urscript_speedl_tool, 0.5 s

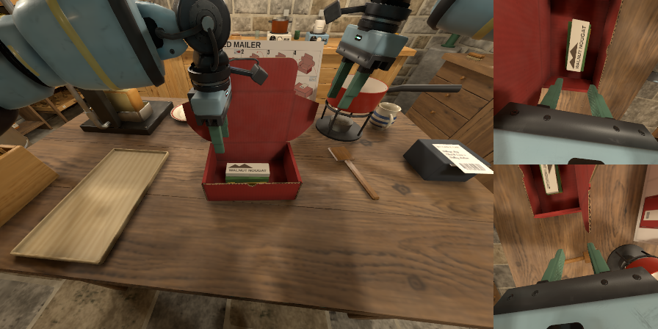R 210 164 370, -14 99 -1, -9 0 100, 44. L -58 234 305, 3 100 0, -8 0 -100, 48. Base. Head 0 46. Camera 389, 0 72 69, 100 0 0

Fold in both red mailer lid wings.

speedl(in_tool([0.052, 0.046, -0.002, 0.00, 0.00, 0.14]), a=5) # right
rq_move(153) # right
speedl(in_tool([-0.167, -0.052, -0.134, 0.00, 0.15, 0.08]), a=5) # left
rq_move(150) # left
set_base([0.000, 0.000, 0.000])
set_head([0.00, 0.00])
